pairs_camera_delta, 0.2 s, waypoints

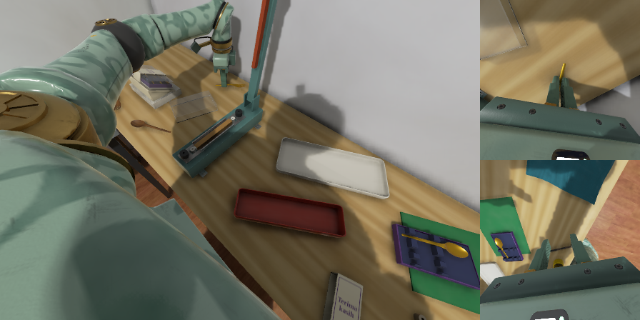R 430 326 90, -1 52 85, -18 84 -51, 40. L -61 -301 660, -1 52 85, 6 -85 52, 5. Base. Camera 422, 0 -52 -86

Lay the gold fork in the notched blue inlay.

R: position x=+0 y=+0 z=+0 | L: position x=+0 y=-8 z=-14 grip=-1 | base forward=+0 left=+0 turn_left=+0.0
